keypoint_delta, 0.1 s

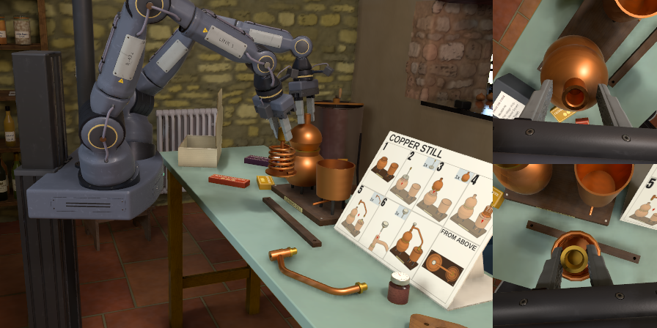R 109 289 1336, 32 90 29, 66 0 -75, 28. L 199 286 1572, 12 99 -9, -59 0 -81, 54. Base. Camera 546, 1 27 96, 100 -3 0

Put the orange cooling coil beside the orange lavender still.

R535462512519499480482499521 L497470502501500501501500501 B500500500
